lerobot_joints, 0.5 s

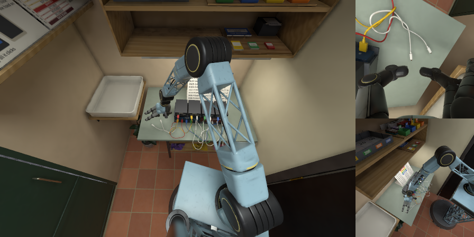R joints -34 52 12 100 4 19 -84, 551 530 124, 0 25 -97, -51 83 22, 25, tips 0 -27 158, 30 124 157, 0 21 160, -30 121 160. Torso joints 701. Base. Camera 8 222 1000, 53 16 -83, 28 -96 0
{"j1.pos": -33.9, "j2.pos": 52.4, "j3.pos": 12.5, "j4.pos": 100.1, "j5.pos": 3.9, "j6.pos": 18.8, "j7.pos": -83.6, "grip.pos": 16, "thumb_x.pos": 0.0, "thumb_y.pos": -26.6, "thumb_z.pos": 157.8, "index_x.pos": 30.3, "index_y.pos": 124.2, "index_z.pos": 157.2, "middle_x.pos": 0.0, "middle_y.pos": 21.2, "middle_z.pos": 159.7, "ring_x.pos": -30.3, "ring_y.pos": 121.5, "ring_z.pos": 159.9, "t1.pos": 701.2, "forward.pos": 0.0, "left.pos": 0.0, "turn_left.pos": 0.0}

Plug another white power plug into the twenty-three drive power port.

{"j1.pos": -42.9, "j2.pos": 61.2, "j3.pos": 5.1, "j4.pos": 87.3, "j5.pos": -2.6, "j6.pos": 31.4, "j7.pos": -79.8, "grip.pos": 15, "thumb_x.pos": 0.0, "thumb_y.pos": -24.6, "thumb_z.pos": 157.9, "index_x.pos": 30.3, "index_y.pos": 125.2, "index_z.pos": 157.2, "middle_x.pos": 0.0, "middle_y.pos": 22.3, "middle_z.pos": 159.8, "ring_x.pos": -30.3, "ring_y.pos": 125.5, "ring_z.pos": 155.9, "t1.pos": 700.5, "forward.pos": 0.0, "left.pos": 0.0, "turn_left.pos": 0.0}
